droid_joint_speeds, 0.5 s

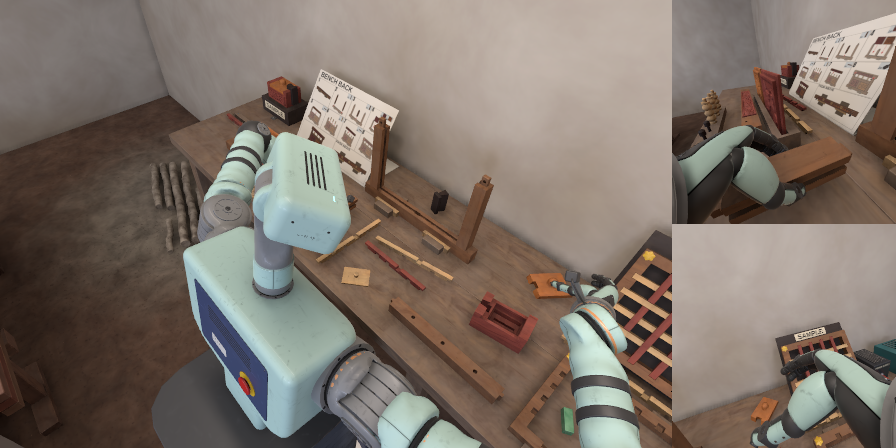R joints 20 98 -1 119 78 -43 117, 537 -329 342, 47 67 -57, 82 -58 0, 70, tips 12 -2 105, 20 81 105, 5 81 105. L joints 88 68 -115 118 62 -103 -132, 503 353 66, 64 0 -77, 0 -100 0, 28, tips 13 -19 104, 20 -58 105, 6 -60 105. Torso joints 215. Base. Camera -130 -373 1001, 45 52 -72, 75 -66 0

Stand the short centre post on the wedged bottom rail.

[0.00, 0.00, 0.00, 0.00, 0.00, 0.00, 0.00, 0.13, 0.000, 0.000, 0.000, 0.000, 0.000, 0.000, 0.000, 0.000, 0.000, 0.05, 0.04, 0.01, 0.05, 0.05, -0.02, -0.02, 0.84, 0.000, 0.000, 0.000, 0.000, 0.000, 0.000, 0.000, 0.000, 0.000, 0.000, 0.000, 0.000, 0.000]
